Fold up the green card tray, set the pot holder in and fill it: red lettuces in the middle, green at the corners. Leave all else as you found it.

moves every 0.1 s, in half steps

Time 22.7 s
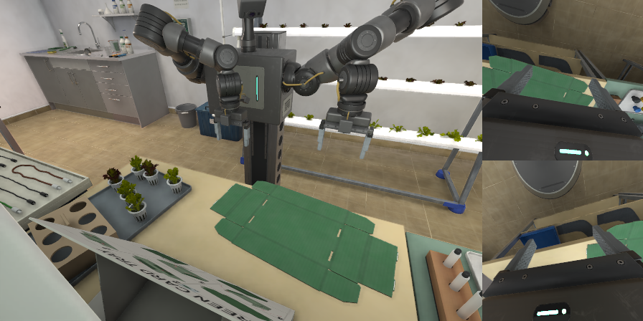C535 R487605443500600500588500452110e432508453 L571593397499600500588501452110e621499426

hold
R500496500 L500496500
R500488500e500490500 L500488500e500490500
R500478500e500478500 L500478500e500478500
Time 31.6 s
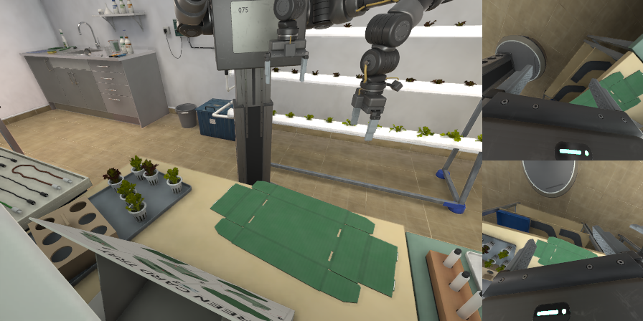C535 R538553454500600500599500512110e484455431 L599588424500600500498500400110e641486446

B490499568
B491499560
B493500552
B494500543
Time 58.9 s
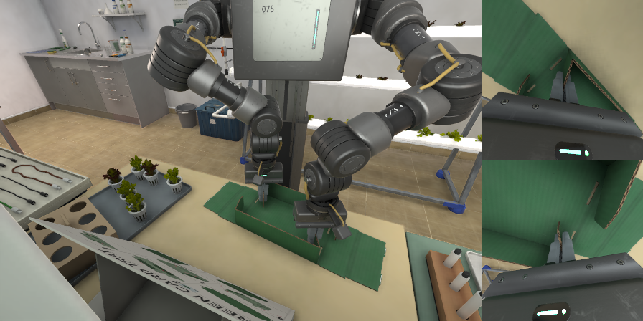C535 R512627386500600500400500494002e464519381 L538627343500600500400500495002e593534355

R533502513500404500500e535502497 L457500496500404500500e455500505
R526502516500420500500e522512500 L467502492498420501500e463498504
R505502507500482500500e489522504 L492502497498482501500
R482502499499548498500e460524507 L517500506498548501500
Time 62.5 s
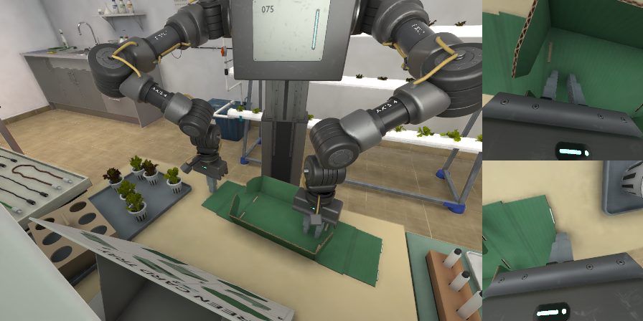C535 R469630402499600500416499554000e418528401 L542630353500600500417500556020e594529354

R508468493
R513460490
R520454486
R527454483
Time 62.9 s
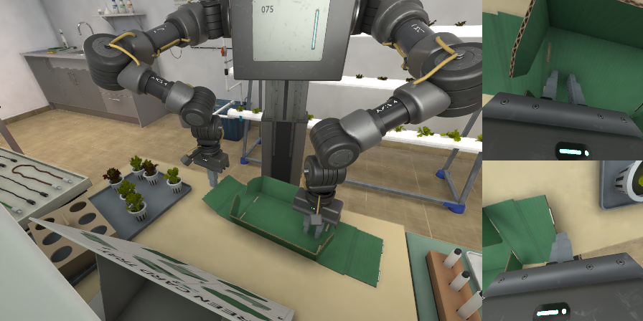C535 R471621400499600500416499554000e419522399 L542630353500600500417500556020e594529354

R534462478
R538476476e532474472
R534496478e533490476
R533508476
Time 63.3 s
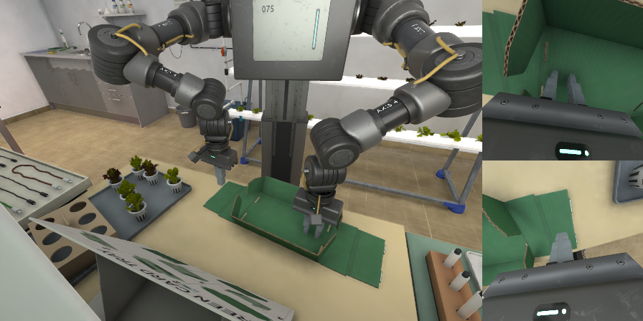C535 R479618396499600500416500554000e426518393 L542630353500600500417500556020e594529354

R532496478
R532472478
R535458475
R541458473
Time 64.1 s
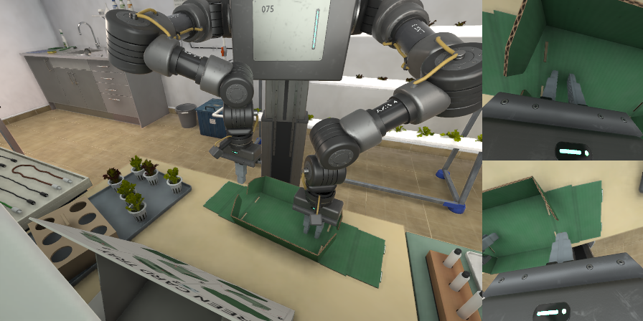C535 R496607384499600500416500554000e442510385 L542630353500600500417500556020e594529354

R542502475
R527502483500500500510
R501488497
R480470510500504500530
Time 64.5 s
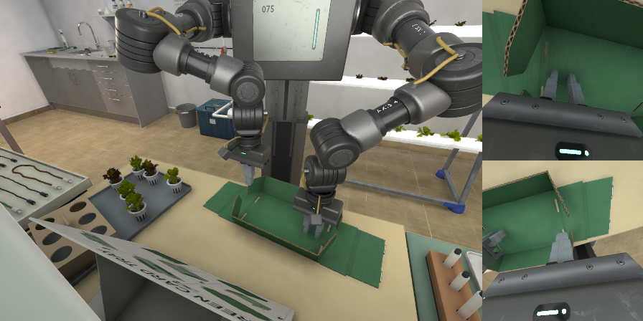C535 R500606382499600500416499554000e447510383 L542630353500600500417500556020e594529354

R477458512499528498500e476462505
R489460504499558498540e486468503 L500506500500500500480
R510476492500582500540e506482498 L504488500e498502501
R526496483500598500540e530488490 L509464501500498500500e510472492
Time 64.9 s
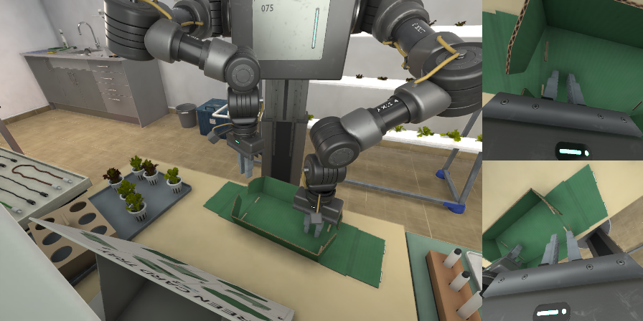C535 R499599382500600500449500586023e444504384 L543628353500600500417500556010e595529354

R533524480500606500540e539510489 L520444496500496500500e511472489
R533544480500608500540 L530438488500496500500e536452488
R526564485500604500540 L550460474e553462492
R517576489500594500539 L566486461e563472496
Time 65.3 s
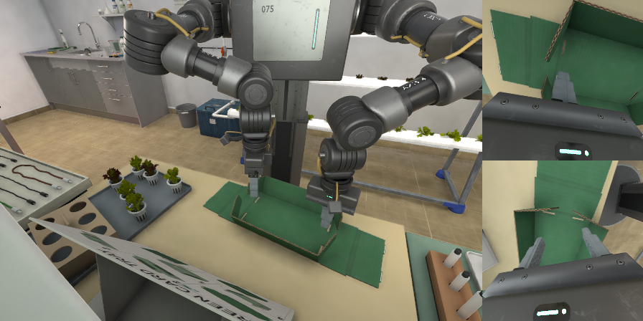C535 R505609378499600500523500597081e452511382 L551619349500600500416500554000e602521352

R509582494499576498500 L574500453
R505582496499556498500 L575502451
R500574500500530500500 L574510453
R498562501 L574520453
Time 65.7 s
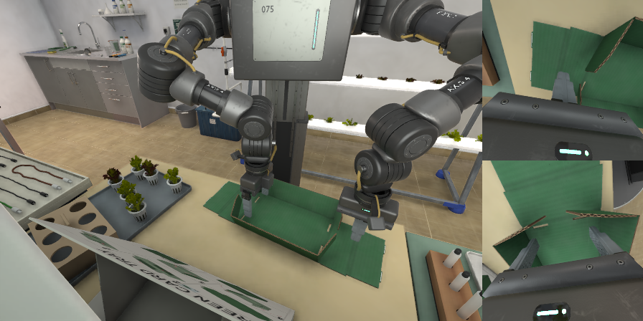C535 R506626378499600501554500584098e454526384 L566620339500600500416500554000e615519352

R500546500 L571528457
R500534500 L567530458
R500518500 L559528464
L546522471
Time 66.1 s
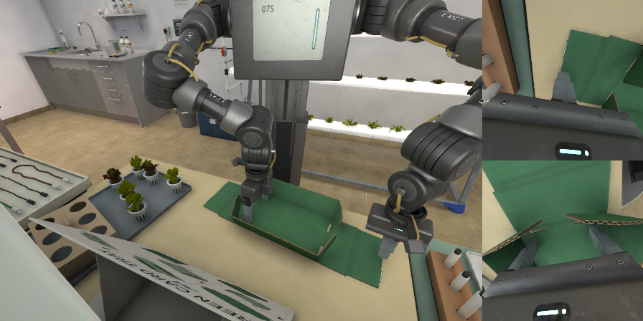C535 R506630378500600500554500584098e454531385 L580626331500600500416500554000e623521354

L527514481
L513508488
hold
hold
hold
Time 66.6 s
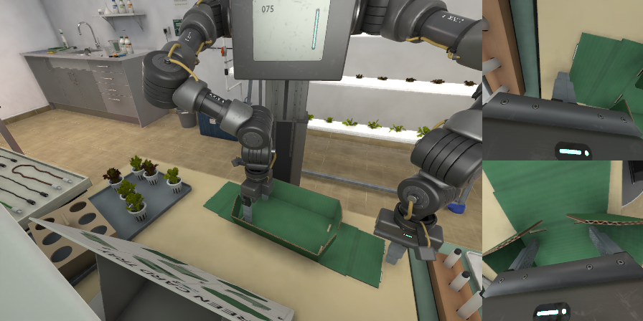C535 R506630378500600500554500584098e454531385 L582627329500600500416500554000e625522355

hold
hold
L499500496
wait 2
L499502498
hold
L499504498
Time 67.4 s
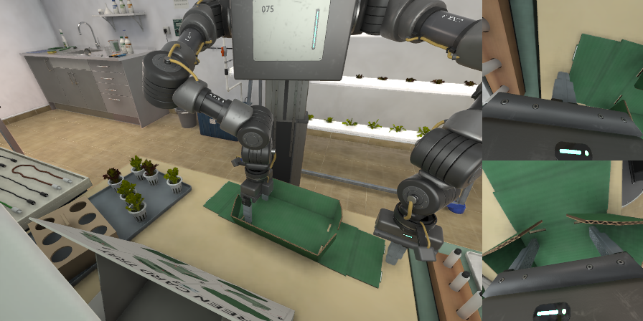C535 R506630378500600500554500584098e454531385 L582627329500600500416500554000e624522355

R500516500 L503514497
R500518500 L504524494
L499522498
L492512501
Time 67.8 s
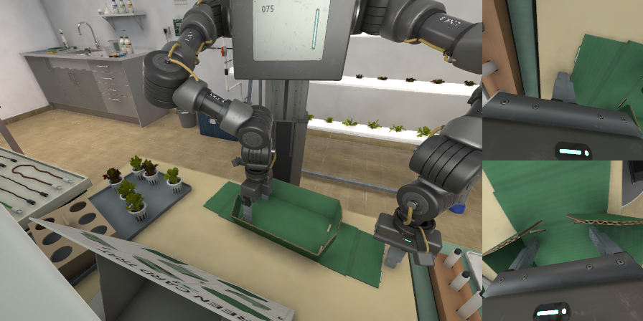C535 R506630378500600500554500584098e454531385 L583631328500600500416500554000e623524355

L488506503
L491502504
L491498504
L492494501
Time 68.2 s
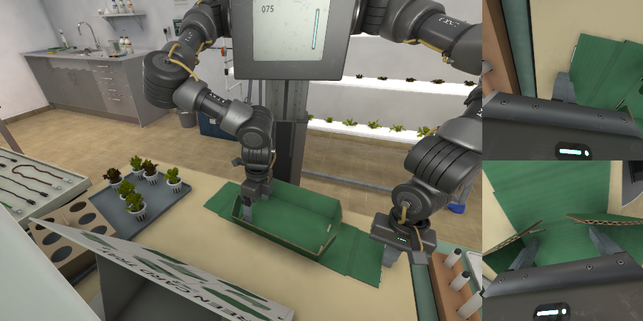C535 R506630378500600500554500584098e454531385 L581631329500600499416501554000e622525355

L491486504
L487480505
L483472507
L478468511
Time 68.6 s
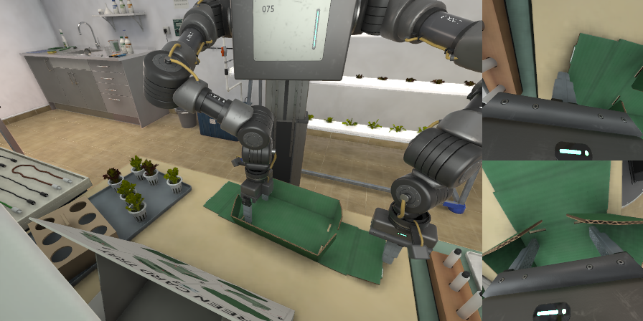C535 R506630378499600500554500584098e454531385 L580627330501600499416501554000e623522354

L473464513
L468464517
L461470522
L458478523
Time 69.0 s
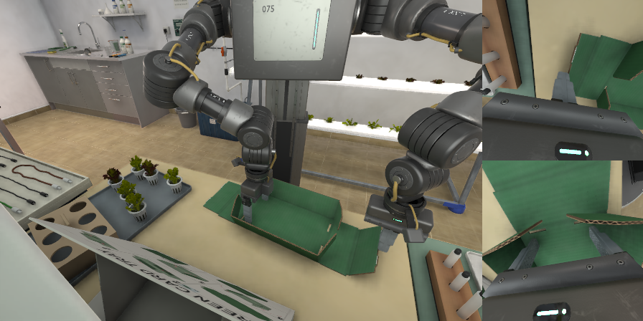C535 R506630378499600500554500584098e454531385 L576618333501600499416502554000e622517353

L458498523
L461516520e480508497
L473522513e482512499
Le496502500
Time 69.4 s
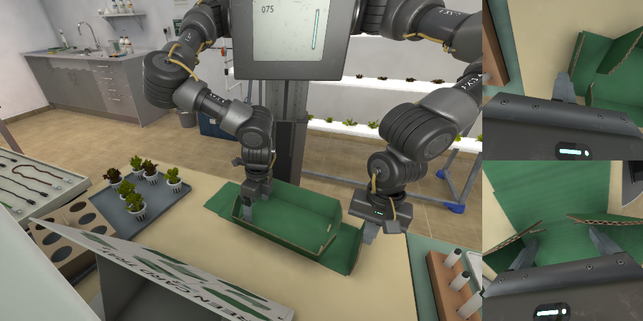C535 R506630378500600500554500584098e454531385 L569619337500600500416501554000e618518353

hold
hold
L497502499
hold
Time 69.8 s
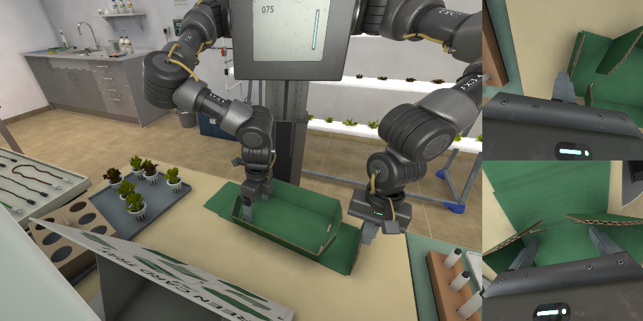C535 R506630378500600500554500584098e454531385 L569619337500600500416500554000e618518353

L496500500
L489484504
L478468511
L466460518
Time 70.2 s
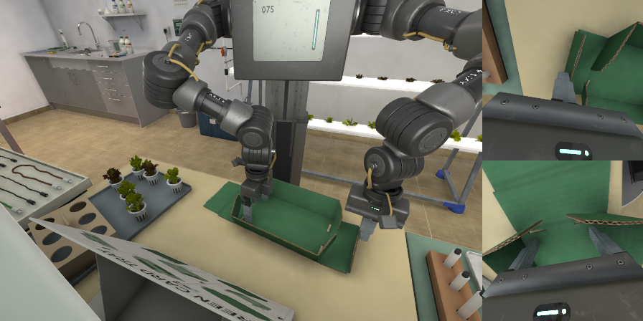C535 R506630378499600500554500584098e454531385 L567615338500600500416500554000e617516352

L460460523
L454466525
L451476528
L447486530
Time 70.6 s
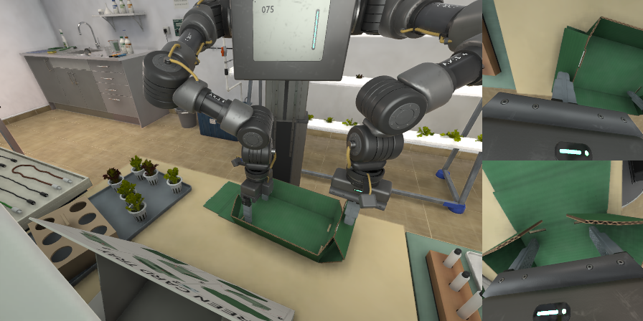C535 R506630378500600500554500584098e454531385 L558608344500600500416500554000e611512351

L449496529
L457504522
L471504514501498502510
L497488497
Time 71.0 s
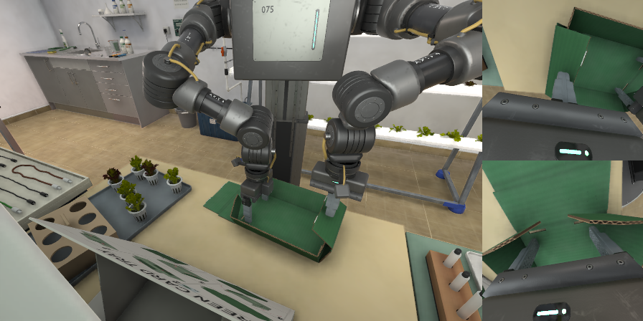C535 R506630378500600500554500584098e454531385 L549607350500600500416500554000e604513351

L519472484
L521460483
R500514500500500500482 L510460492500502500510e507458497
R505496496 L489474504e488466498
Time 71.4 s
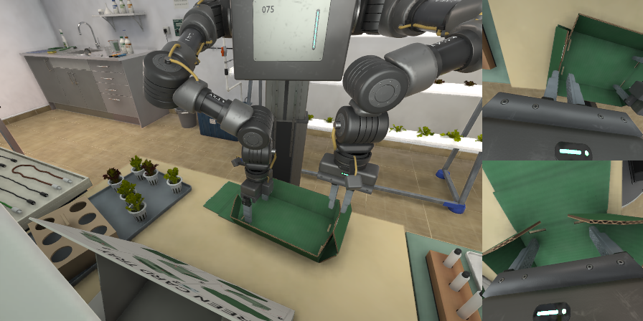C535 R506630378499600500554500584098e454531385 L552600348499600500416500554020e608507350

R509468494500498500460 L474496515e473490498
R505432496500484500460e497444486 L469522519e465516499
R497406503498464501460e488420486 L471544520e463532500
R483402511498444501460e475412491 L477564518
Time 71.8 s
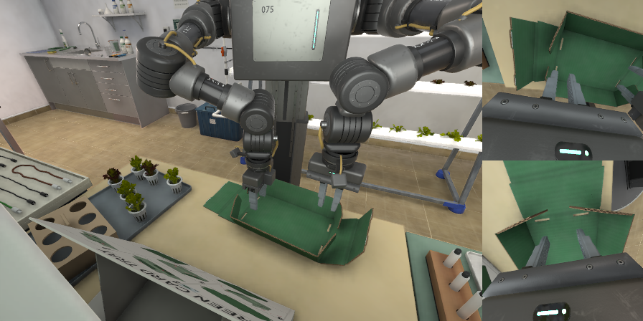C535 R507618377500600500543500590047e454521382 L547603351500600500416500554020e601508350

R470416521500432500460 L482576514
R450448531502422499468 L486582508
R433480542503418501500 L491584504
R421504551503416501500 L494578502
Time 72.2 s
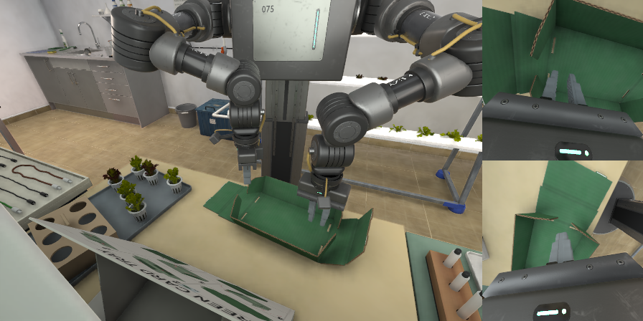C535 R497606383500600500490500600000e444509384 L544620353500600500416500554020e596520352

R416516555500418500500 L499566503
R419534552500426500500e425514534 L501552502500500500500
R427552549500436500500 L501540502
R432566545501442502500 L500522500
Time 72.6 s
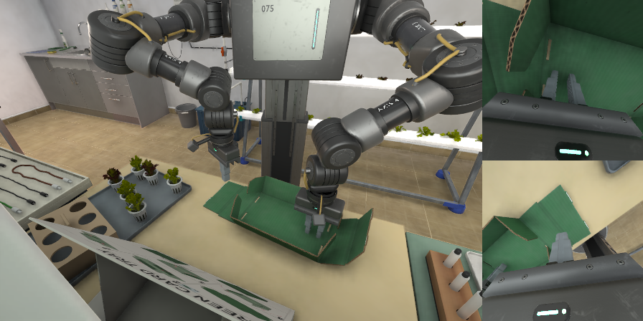C535 R481612394500600499441500580000e428512391 L543630353500600500416500554020e594528354

R436574539501448502500 L502518499
R447566528500458500500
R459552521500468500500
R475530514500480500500
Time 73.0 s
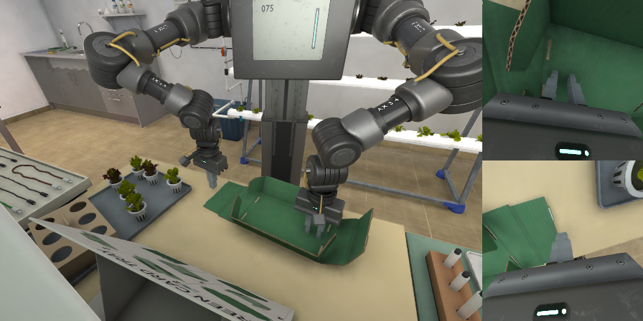C535 R469626402500600500418500558000e418522400 L543630353500600500416500554020e595528354

R489514504500490500500e484516515
hold
hold
hold
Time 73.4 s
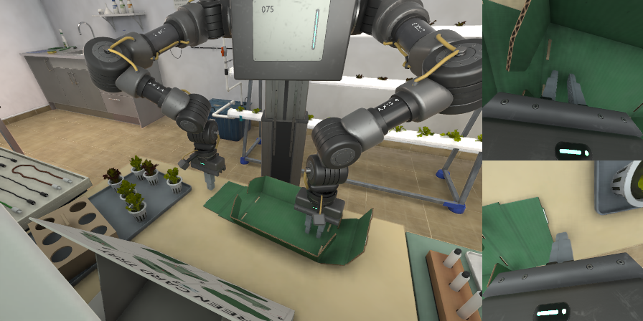C535 R468627403500600499416500554000e416524402 L543630353500600500416500554020e595528353

hold
hold
hold
R500502496
R500502494
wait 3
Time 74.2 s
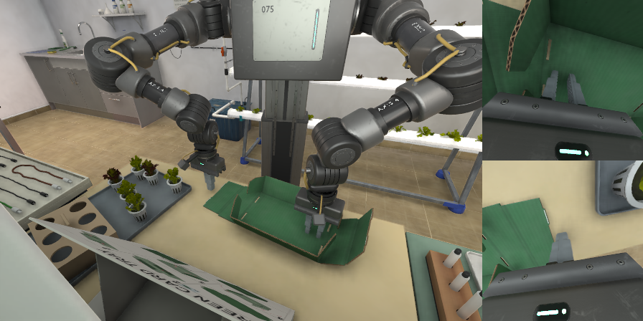C535 R468628402500600499416500554000e416524401 L543630353500600500416500554020e595528353

R502512495502502499500
R505522491
R509520490
R511512489
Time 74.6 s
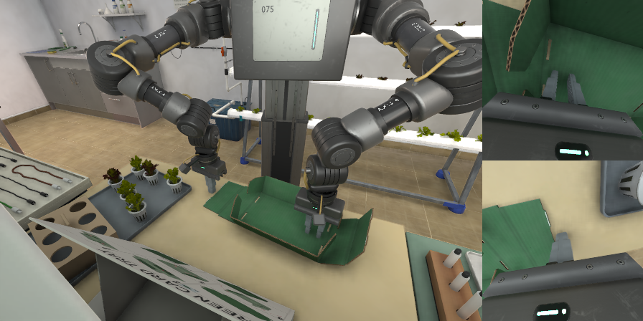C535 R469631401500600500416500555000e418527401 L543630353500600500416500554020e595528353

R512506491
R508502493
R506498493
R506492493
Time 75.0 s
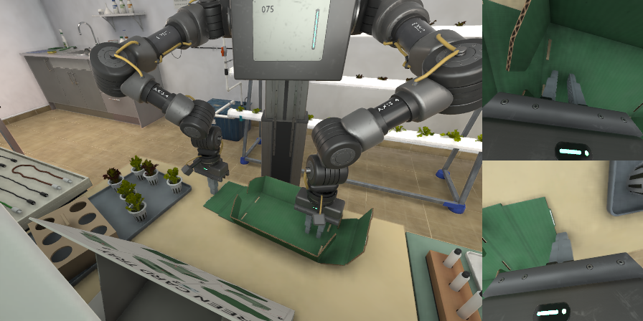C535 R470631400500600500416500555000e419527400 L543630353500600500416500554020e595528353

R507486491
R511480489
R514472488
R519466484
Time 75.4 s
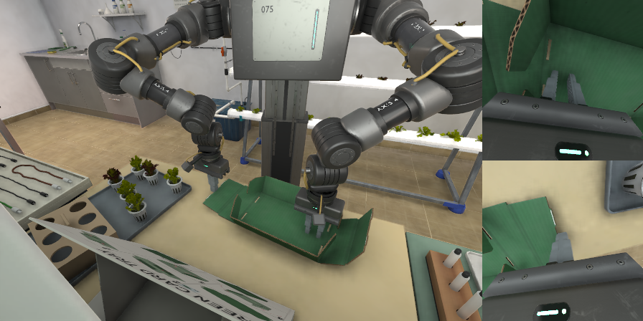C535 R471627400499600501416499555000e420524398 L543630353500600500416500554020e595528353

R526462479
R532462477
R536468473
R540478471
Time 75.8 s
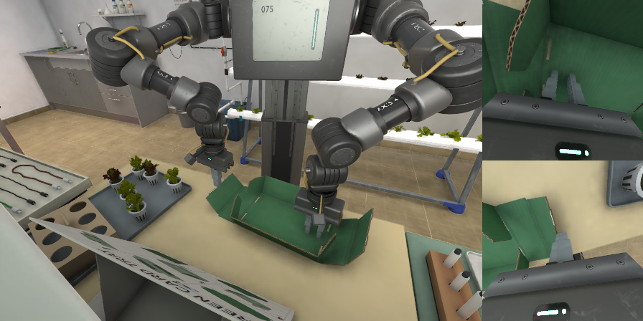C535 R475619397499600501416499555000e424518395 L543630353500600500416500554020e595528353

R540496471
R535512473
R522510480
hold
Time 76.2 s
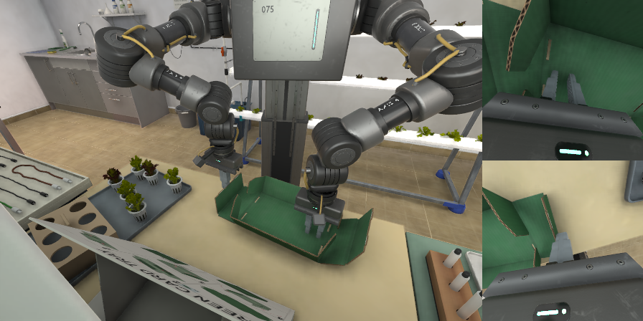C535 R482619392500600500416500555000e430519391 L543630353500600500416500554020e595528353

hold
hold
R511486489
R523468482e521466483
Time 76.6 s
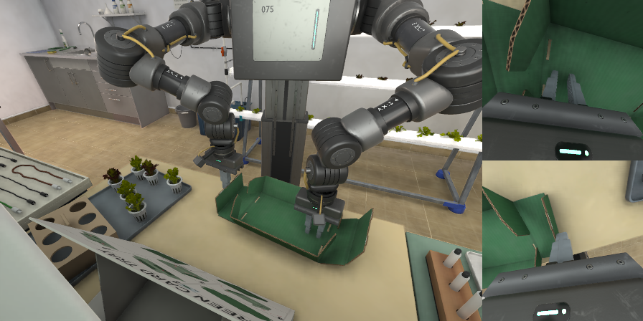C535 R483618392500600500416500555000e430518391 L543630353500600500416500554020e595528353

R533458476
R540460471
R547466466
R550474463
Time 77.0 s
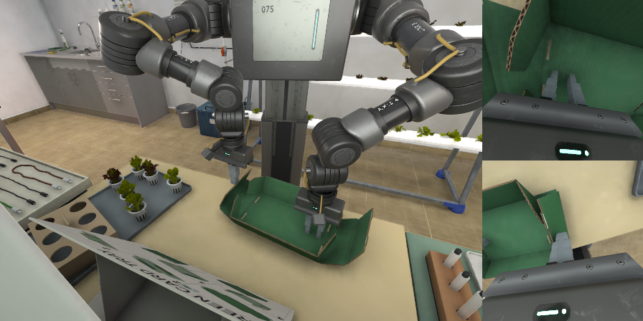C535 R491609387500600500416500555000e438511386 L543630353500600500416500554020e595528353

R550486463
R550496463
R540504471
R528502478500500500510
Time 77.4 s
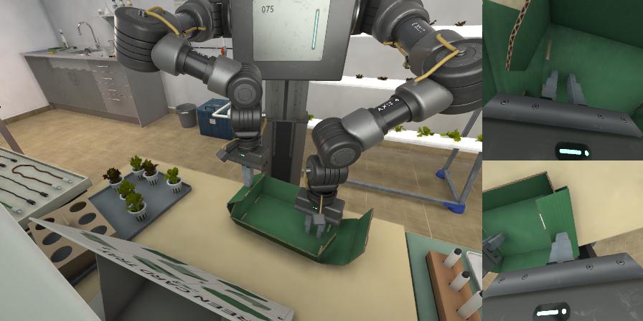C535 R501607380500600500416500555000e448510383 L543630353500600500416500554020e595528353

R500488496
R480470508500504500530
R478460509500528500500
R490462502500558500527e484472504 L502514499500500500491
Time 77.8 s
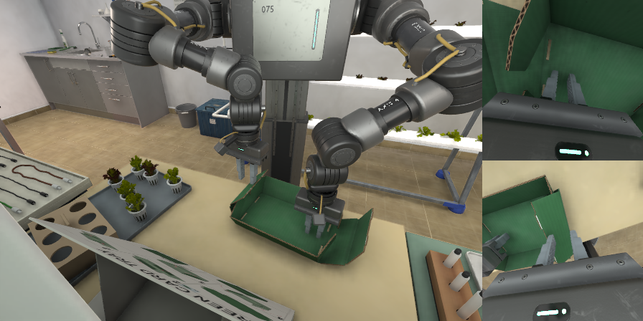C535 R499602381500600500421500561030e445506383 L543630353500600500416500554020e595528353

R506476493502582499500e499486498 L503488497
R514494488502598499526e509494496 L505456496
R515510490500602500500e516508496 L509416490e512474491
R509520496498602501526e510522498 L518390486e533418485
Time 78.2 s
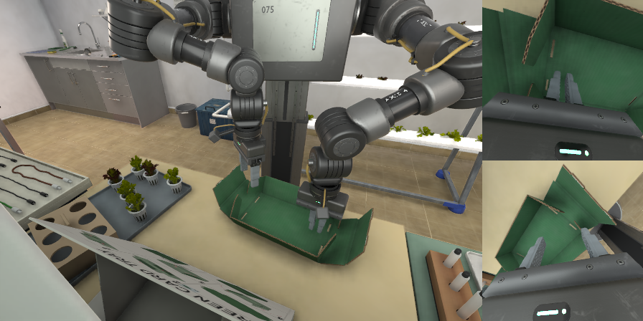C535 R501600379500600501475499597070e446505383 L544622352500600500416500554011e597524352

R503528501500598500500 L540390475
R499530503500592500514 L555402461
R491528506500574500500e496510501 L569434447
R488524507501558502500e498502501 L578458430
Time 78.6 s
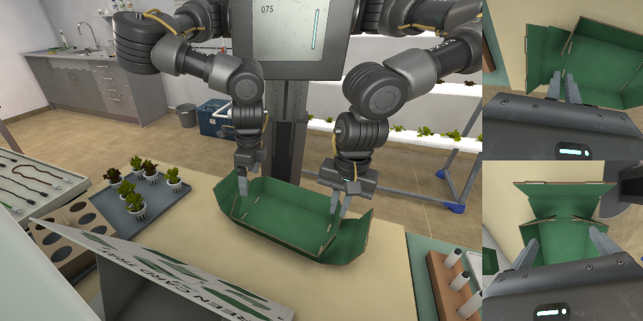C535 R501606380500600500539500592098e446510383 L554602344500600500416500554011e609507350

R486518508500536500500e493502503 L583484422
R487520510500518500500e487514505 L581502416
R485524510 L569520419
R486528508500502500496 L550538426
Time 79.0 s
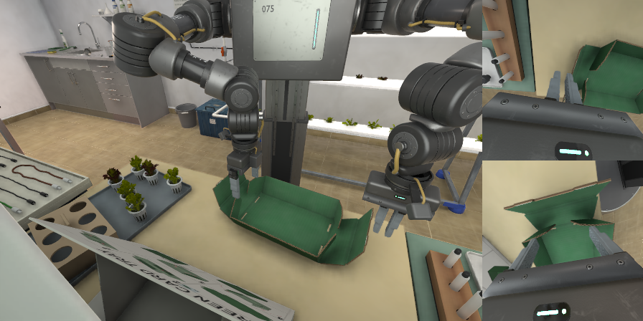C535 R498610382500600500555500584098e444513384 L571601327499600500416499554011e620505352

R491526506 L519570441
R496520501 L489592457
R500514500 L470574488
L463540510
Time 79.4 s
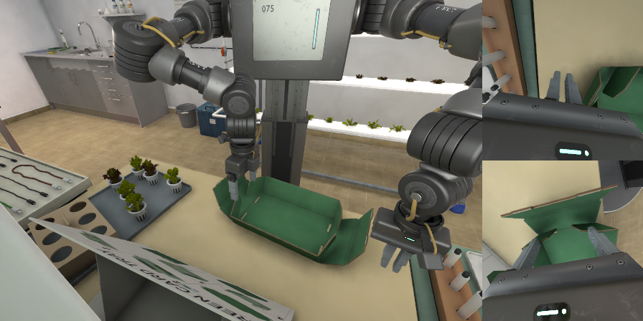C535 R497613382500600500555500583093e444515385 L571616319500600501416499555011e612515351

L473514513
hold
L497502499
hold
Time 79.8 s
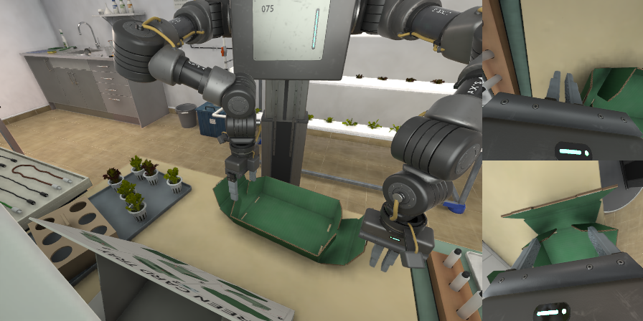C535 R497613383500600500555500584093e444515385 L568618320500600500416500554011e610517351

hold
hold
R504516499502500499475 L496502501
R507520497502500499460 L493502503
R510522494502500499461 L489502504
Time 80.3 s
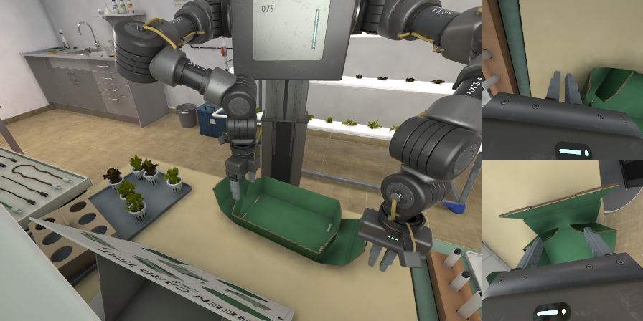C535 R497614382499600500555500583073e444516384 L567618321500600500416500554011e610517351

R512522491502500499460 L489502504
R512520491499500498471 L488502507
R510518494499498498477 L485500510502500499506
R509514496 L480494514
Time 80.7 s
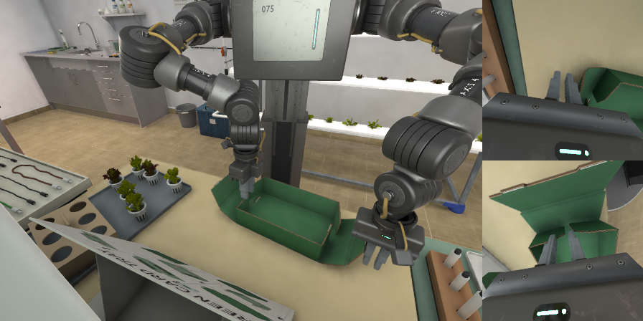C535 R499617380500600500555501583022e446518384 L565618322500600500416500555011e608517351

R508516499502498499492 L476486516500500500513
R510516498 L474484515
R509520501 L472482516500500500507
R509520501 L470480516
